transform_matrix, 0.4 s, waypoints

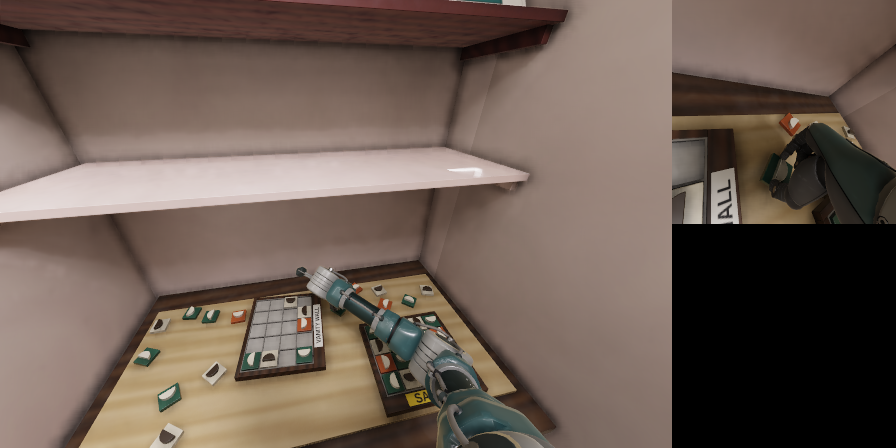R 568 -396 48, 1 1 -100, 32 -95 0, 18, tips 15 23 124, 16 69 125, 6 43 68, -10 40 60, -21 40 55. Base. Camera 127 -59 692, 70 -52 -49, -60 -80 0
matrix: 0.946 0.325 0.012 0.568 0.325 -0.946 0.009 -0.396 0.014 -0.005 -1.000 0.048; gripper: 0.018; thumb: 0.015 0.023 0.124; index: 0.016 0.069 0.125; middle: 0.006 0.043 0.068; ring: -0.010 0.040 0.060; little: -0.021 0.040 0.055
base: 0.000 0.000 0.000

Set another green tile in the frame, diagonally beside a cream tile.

matrix: 0.815 0.579 0.007 0.574 0.579 -0.815 0.013 -0.383 0.013 -0.007 -1.000 0.077; gripper: 0.004; thumb: 0.016 0.032 0.122; index: 0.017 0.060 0.123; middle: 0.006 0.043 0.064; ring: -0.010 0.041 0.058; little: -0.021 0.041 0.052
base: 0.000 0.001 0.000
